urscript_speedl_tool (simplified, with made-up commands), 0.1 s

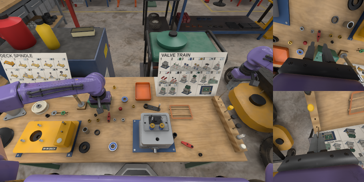R 538 538 430, 0 100 1, -100 0 0, 5. L -174 584 318, 0 100 0, -100 0 -6, 28. Base. Camera 716, 0 80 60, 100 0 0

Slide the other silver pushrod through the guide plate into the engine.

right: speedl(in_tool([0.081, 0.195, -0.081, 0.00, 0.00, 0.00]), a=5)
right: rq_move(255)
left: speedl(in_tool([0.000, 0.000, 0.000, 0.00, 0.00, 0.00]), a=5)
left: rq_move(179)
set_base([0.000, 0.000, 0.00])
